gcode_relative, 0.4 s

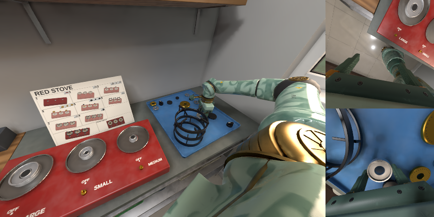R 351 -581 44, 0 0 -100, 80 -60 0, 65. L 357 354 295, 0 0 -100, 0 -100 0, 110. Base. Head -41 40. Camera 128 -56 533, 58 -50 -64, -65 -76 0

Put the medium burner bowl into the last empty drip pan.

T1 G91 G1 X3.2 Y9.9 Z91.2 A0.0 B0.0 C0.0 S55.2
